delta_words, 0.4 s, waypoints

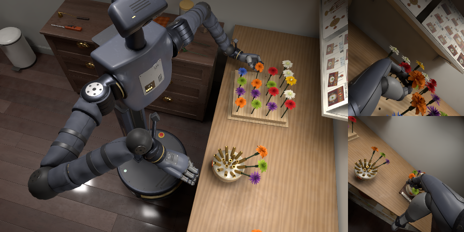R 1 836 318, 0 100 -1, 98 0 -20, 96, tips 15 -12 123, 21 106 124, 4 106 125, -13 107 122, -28 104 102. L 467 1114 1017, 28 12 -95, -96 7 -28, 5, tips 14 -34 124, 24 -53 125, 6 -54 125, -10 -42 57, -22 -42 51. Base. Camera 2076, -1 84 54, 100 1 0

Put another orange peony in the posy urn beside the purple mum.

R right 0t500500500 L right 7 up 78 near 28 tipnear 11 ccw 11 tipright 11 close 5t502489497i498506498m500503498r500500500l501501501 B500500500
